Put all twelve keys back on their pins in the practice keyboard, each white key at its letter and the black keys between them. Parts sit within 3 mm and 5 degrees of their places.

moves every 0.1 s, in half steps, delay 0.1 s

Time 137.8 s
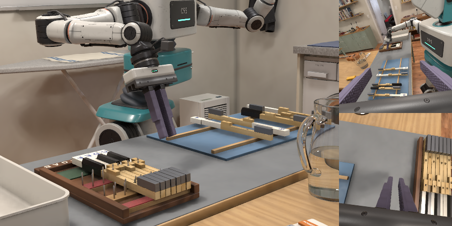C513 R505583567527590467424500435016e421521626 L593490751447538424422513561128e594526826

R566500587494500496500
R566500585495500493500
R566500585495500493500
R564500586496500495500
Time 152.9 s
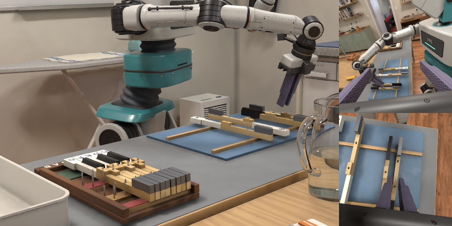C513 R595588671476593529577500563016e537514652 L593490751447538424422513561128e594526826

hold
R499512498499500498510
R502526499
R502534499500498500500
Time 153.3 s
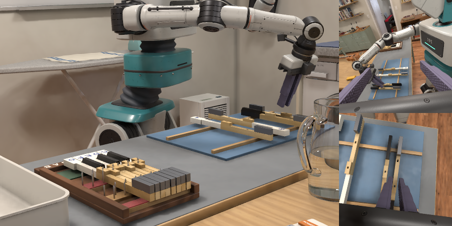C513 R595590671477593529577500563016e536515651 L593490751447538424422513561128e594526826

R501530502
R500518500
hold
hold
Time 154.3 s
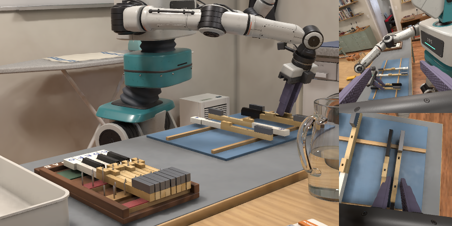C513 R595595671476593529577500564012e537518653 L593490751447538424422513561128e594526826

hold
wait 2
R500486500
R500468500
R500440500500502500500
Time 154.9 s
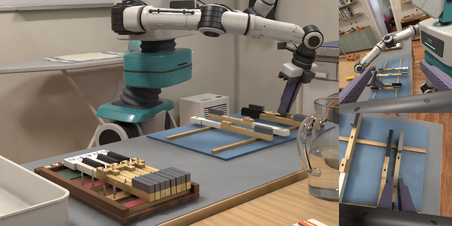C513 R595593671476593529577500564012e537516652 L593490751447538424422513561128e594526826

R497420497500506500500
R479416478500518500500
R462428458501528502500
R447452438503536501500e425452412
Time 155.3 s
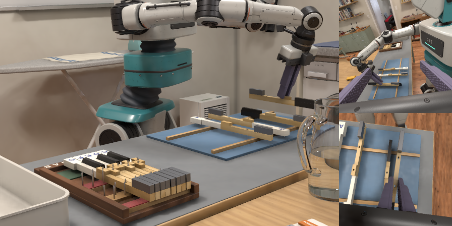C513 R591575666480593531584500554012e529505642 L593490751447538424422513561128e594526826

R436474427503538501500
R432490420501540502500
R431498418501544502500
R431500418500546500500
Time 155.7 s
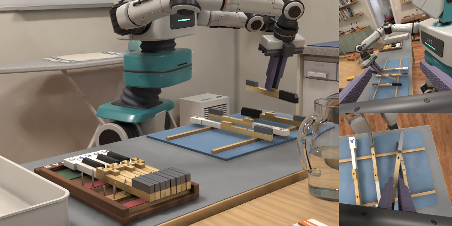C513 R578572652489593536596500530012e508500623 L593490751447538424422513561128e594526826

R431500418500546500500
R432500420501548502500e393496459
R433500417501550502500
R433498417501552502500
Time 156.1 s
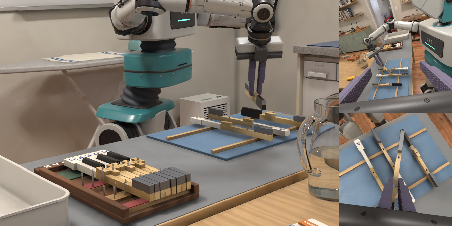C513 R563572634503593537600500493012e483500614 L593490751447538424422513561128e594526826

R433500417501554502500
R435500417498554501500
R434500415498554501500
R432498414501556502500
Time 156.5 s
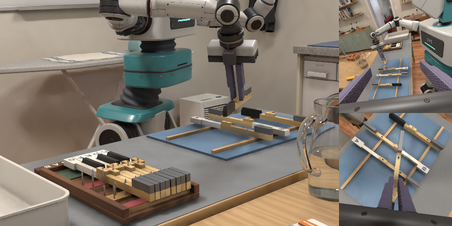C513 R548572616518593533588499453012e460505612 L593490751447538424422513561128e594526826

R432500414501556502500
R432500414498556501500
R432500414498556501500
R432500414500556500500
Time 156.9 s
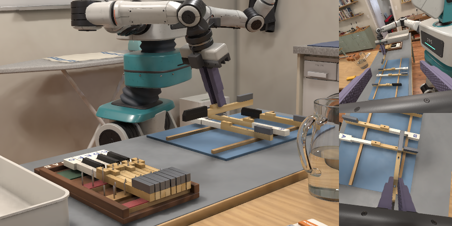C513 R532572597530593522560500420012e442513615 L593490751447538424422513561128e594526826

R432500414500556500500
R431500412501556502500
R431498412499556503500
R429500412498554501500e472526516
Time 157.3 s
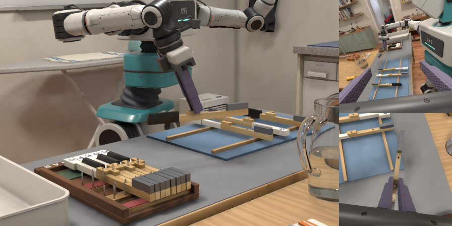C513 R517572578536593509521501402012e433519619 L593490751447538424422513561128e594526826

R427500413498552501500e477526514
R427500413500552500500e486518509
R429500412500552500500
R427500413498548501500
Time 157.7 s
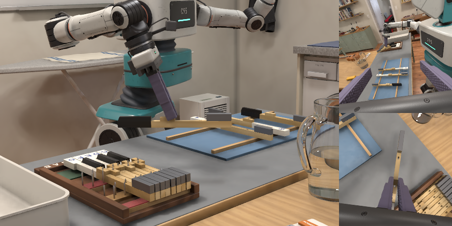C513 R498572557537593492476501403012e429523621 L593490751447538424422513561128e594526826

R427500411499546503500
R427498413499546503500
R427500413498544501500
R427506413498540501500
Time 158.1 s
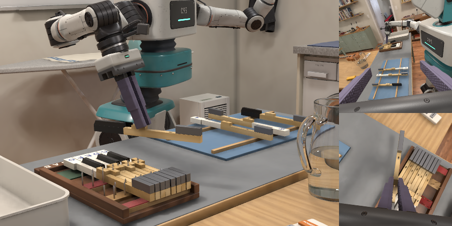C513 R483572540532593482448501415012e431520620 L593490751447538424422513561128e594526826

R429514417498536501500
R442528431498534501500
R459538449499528503500
R479538469497516503500
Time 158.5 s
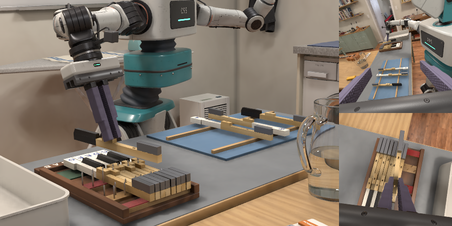C513 R469577525526593474426502432012e440515616 L593490751447538424422513561128e594526826

R494532489
R500518500
hold
R500500500
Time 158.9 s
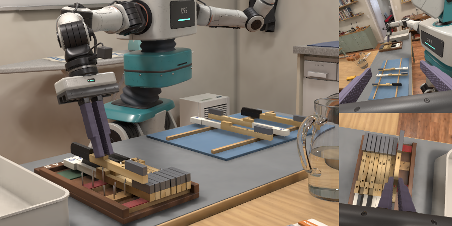C513 R467582522523593472423500436012e440515615 L593490751447538424422513561128e594526826

hold
hold
R502506499
R502514499
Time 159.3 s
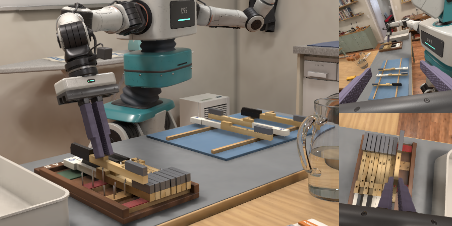C513 R467583522523593472424500436012e441515615 L593490751447538424422513561128e594526826

R502522499
R502526499499498498500
R502526499
R500528500500500500500
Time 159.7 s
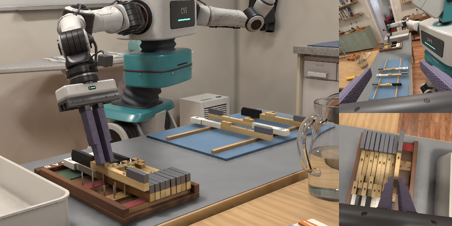C513 R467588522524593472424500435012e442516615 L593490751447538424422513561128e594526826

R498524501
R498518501
R498510501
hold
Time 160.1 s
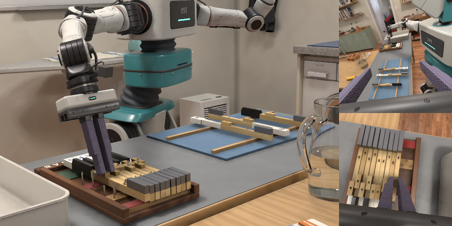C513 R467593522524593472424500435012e443517615 L593490751447538424422513561128e594526826

hold
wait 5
R497500499500502500510
R497500499500500500504
hold
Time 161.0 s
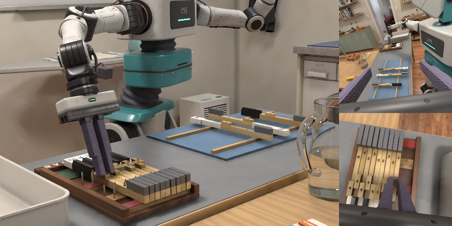C513 R467593522524593472424500435019e443517615 L593490751447538424422513561128e594526826

R500500500
hold
hold
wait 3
R500488500
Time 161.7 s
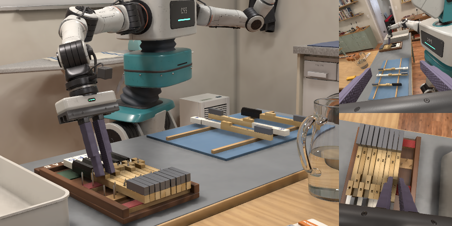C513 R467593522524593472424500435016e443517614 L593490751447538424422513561128e594526826

R501474504
R509464514
R520462527
R538470548
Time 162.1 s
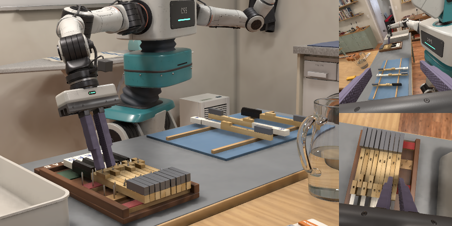C513 R469587524524593472424500435016e436517617 L593490751447538424422513561128e594526826

R552480569
R559488579
R564496586
R566500587e471518521
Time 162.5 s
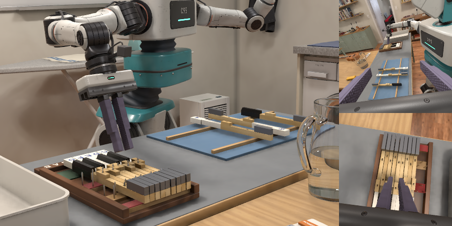C513 R482583541524593471424499435016e425522624 L593490751447538424422513561128e594526826

R567502589501500497500e478516516
R565502590e480510515
R563502590499500498500e485506512
R563500590499498496500e492506507
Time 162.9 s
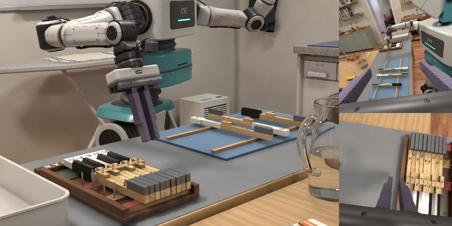C513 R495583558525592470423500436016e421524627 L593490751447538424422513561128e594526826

R561502591
R560502591499500498500
R560500591499500496500
R558498592499500496500
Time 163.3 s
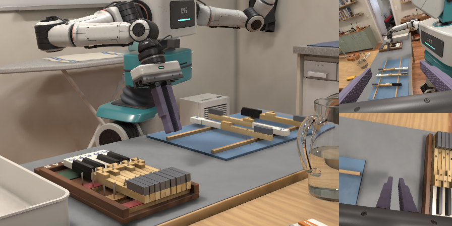C513 R508583577526591468423499436016e421523626 L593490751447538424422513561128e594526826

R555500591499500496500e522492484
R556500593e534494477
R554500593499500498500e545486472
R552500594497500497500
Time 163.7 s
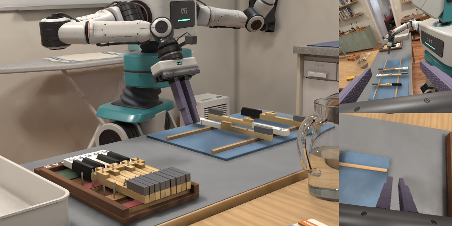C513 R521582598528590466423500436016e428521621 L593490751447538424422513561128e594526826

R548502595
R548500595499500498500
R548498595499500496500
R549500597
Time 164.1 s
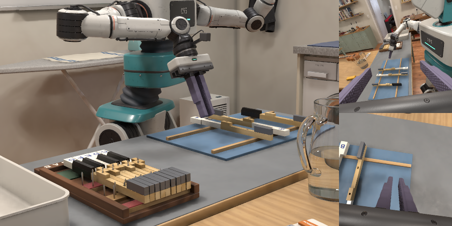C513 R532582618530589464423500436016e446514614 L593490751447538424422513561128e594526826

R546504596499500498500e627464481
R544512589499500498500e628468491
R540516577499500498500
R527522554
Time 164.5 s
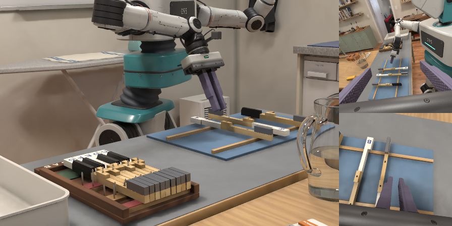C513 R542584638531588463423500436016e474508611 L593490751447538424422513561128e594526826

R512524528
R503514509
hold
hold
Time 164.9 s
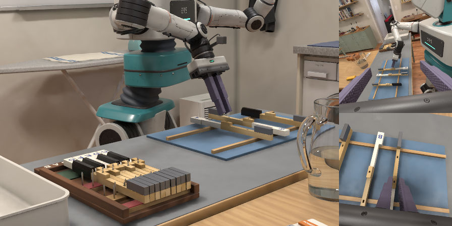C513 R545588644531588463423500436016e480509612 L593490751447538424422513561128e594526826

R500500500
R500502500500500500512
R500512500
R500524500
R500530500
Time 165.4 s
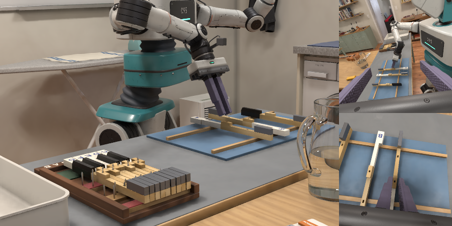C513 R545590644531588463423500436028e480510612 L593490751447538424422513561128e594526826

R500530500
R500520500
hold
hold
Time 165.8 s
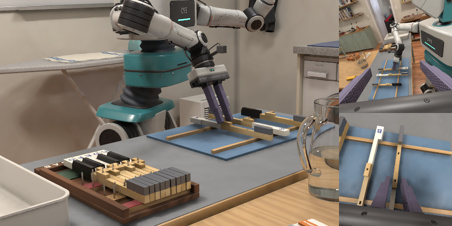C513 R545595644531588463423500436028e481512612 L593490751447538424422513561128e594526826

hold
R500498500500500500472
hold
R500500500
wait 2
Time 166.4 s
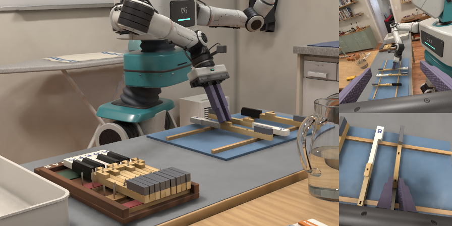C513 R545594644531587463423500436011e481512612 L593490751447538424422513561128e594526826

hold
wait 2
R500488500
R500470500e494480500
R499446496e483470500
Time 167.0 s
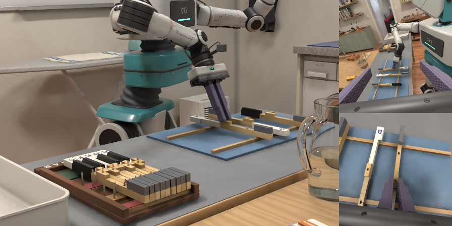C513 R545591644531588463423500436011e481510612 L593490751447538424422513561128e594526826

R495432487e465470497
R484438459e428482495
R470456428e391502496
R461474408
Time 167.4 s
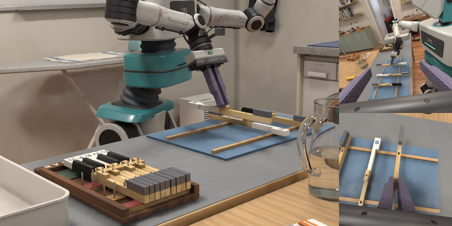C513 R541579635531588463424500436011e465507611 L593490751447538424422513561128e594526826

R457488401
R456496397
R456500397
R452500398
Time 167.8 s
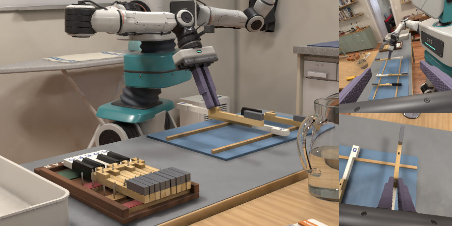C513 R532577613531588464423501436011e438516616 L593490751447538424422513561128e594526826

R450500399
R448498400
R446500400e446526534
R444500401e459524529
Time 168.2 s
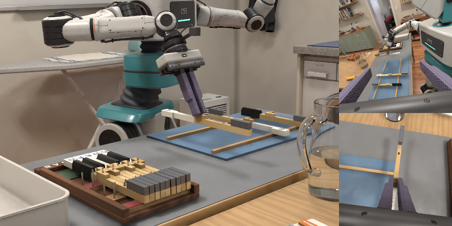C513 R520578591531588464423501436011e424523624 L593490751447538424422513561128e594526826

R443498403e467524526
R440498407
R436500408
R430500410
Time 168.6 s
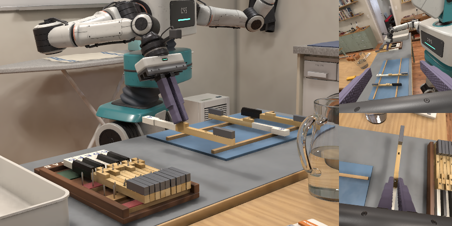C513 R506578571531588464423501436011e418526629 L593490751447538424422513561128e594526826

R429498412e491510510
R426498416e496512506
R423500419e497506503
R418500423e497502503
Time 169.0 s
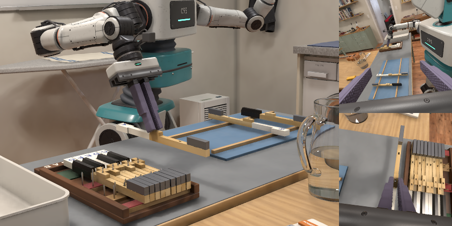C513 R489578552532588464424501436011e417528631 L593490751447538424422513561128e594526826

R417500425e502502499
R417498425e508496493
R415502428e514494487
R421508432e519490483
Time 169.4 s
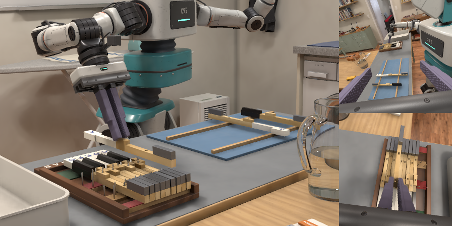C513 R470578536532588464424501435011e419527629 L593490751447538424422513561128e594526826

R430512440e524488479
R451516458
R472518476
R488512491
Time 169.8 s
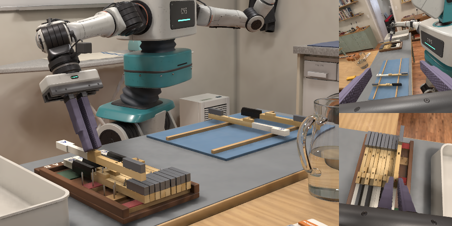C513 R459581527532588463423501436011e423525625 L593490751447538424422513561128e594526826

hold
R500500500
hold
hold
R500506500
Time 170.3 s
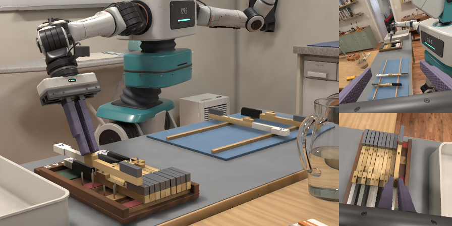C513 R459582527531588463423500436011e423525625 L593490751447538424422513561128e594526826

R500514500
R500522500
R500526500500498500500
R500528500
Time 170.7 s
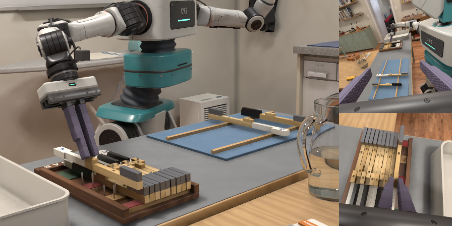C513 R459585527531588463424500436011e423525625 L593490751447538424422513561128e594526826

R498528501
R498524501
R498520501
R499512498
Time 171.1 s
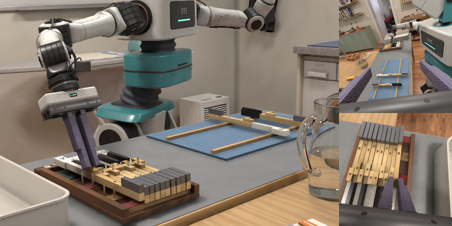C513 R459591527532588464424500435011e424525625 L593490751447538424422513561128e594526826

hold
hold
R500500500498502501510
R500500500498502501504
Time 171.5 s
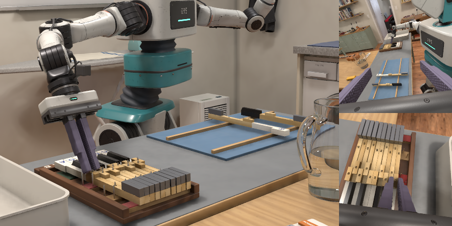C513 R459592527531587463424500435011e423525625 L593490751447538424422513561128e594526826

hold
hold
hold
hold
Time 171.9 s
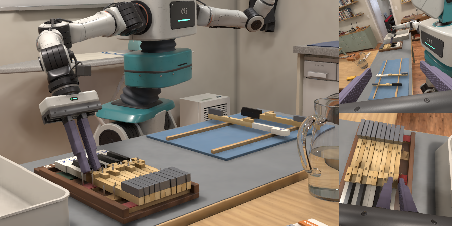C513 R459592527531587463423500436015e423525625 L593490751447538424422513561128e594526826

R500500500
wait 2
R500486500
R503472501
R513468512e490506508
R528468526e482512515
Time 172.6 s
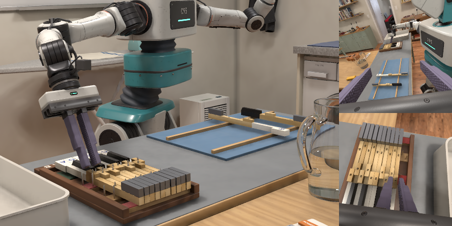C513 R460587528531587463424500436015e422526626 L593490751447538424422513561128e594526826

R548474547499500498500e471514525
R565484564497500497500e464516532
R574492574e468512530
R577496575499498496500e478512522
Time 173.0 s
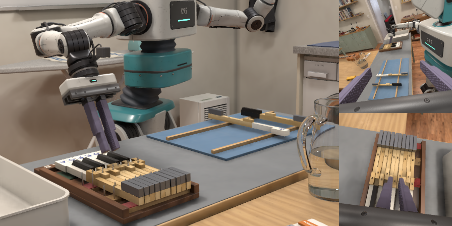C513 R473583540532586461423499436015e415529632 L593490751447538424422513561128e594526826

R579498574499498496500
R578500577497500497500
R576502577497500497500e491502510
R575500575498498494500e499504503
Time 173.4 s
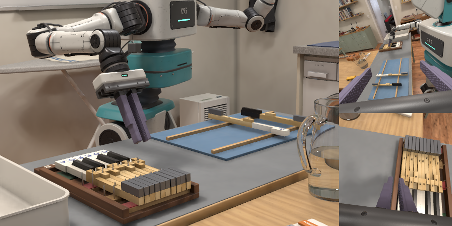C513 R490583556533584458423499436015e412530635 L593490751447538424422513561128e594526826

R575500575498498494500e505500496
R575500575496500495500e509496490
R576498577e512496485
R573500576499500496500
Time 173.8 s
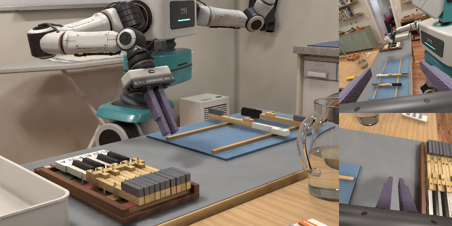C513 R507583573536582456423499436015e414529634 L593490751447538424422513561128e594526826

R573498574496498495500
R571500577496498495500
R570500579498500494500
R569500577497500497500
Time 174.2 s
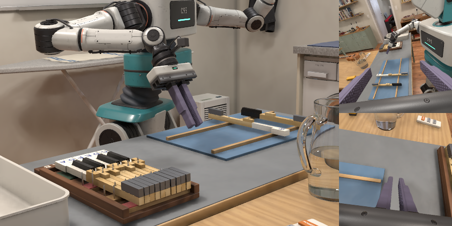C513 R525583592539579453424500435015e422524626 L593490751447538424422513561128e594526826

R569498576497500497500
R570500579496500495500
R568500580
R568500580499500496500
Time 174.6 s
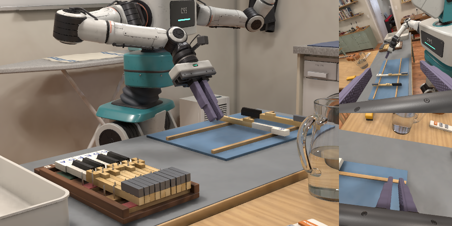C513 R539582606541577451424499435015e442516615 L593490751447538424422513561128e594526826

R568498580496500495500
R567500583496500495500
R565500583497500497500e644476499
R565498583497500497500e642480512
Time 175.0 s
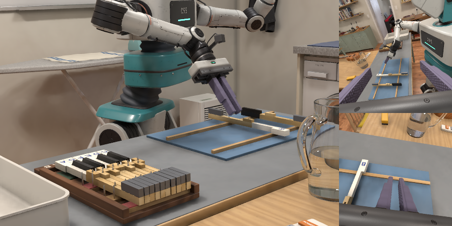C513 R554582624543574448423499436015e472509611 L593490751447538424422513561128e594526826

R565498583497500497500e636490525
R564500586497500497500e631494537
R564500586499500496500e623492550
R564498586499498496500e612494558
